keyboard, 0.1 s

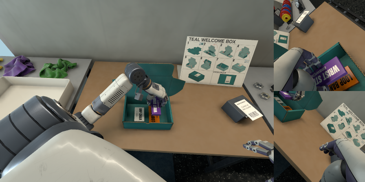R 427 513 99, -5 98 20, -23 -21 95, 96, tips 15 -12 123, 21 106 124, 4 107 125, -13 107 121, -28 104 102. L 96 548 374, 0 100 0, -100 0 3, 40, tips 15 -20 124, 21 -75 125, 4 -76 125, -12 -76 121, -27 -73 109. Base. Head 40 50. Camera 669, 0 77 64, 100 0 0

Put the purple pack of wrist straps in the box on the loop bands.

L> f6 x15
